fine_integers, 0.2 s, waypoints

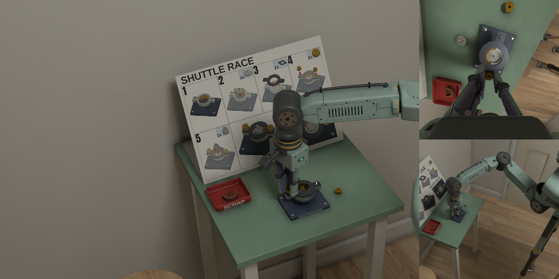R 653 321 78, 0 0 -100, -84 -55 0, 15. Base. Camera -592 478 1304, 77 2 -64, -5 -99 -9
65307,32138,7813,27625,-14902,73,1522,0,0,0

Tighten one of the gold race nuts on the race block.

65292,32265,7914,24865,-19144,65,747,8,0,0
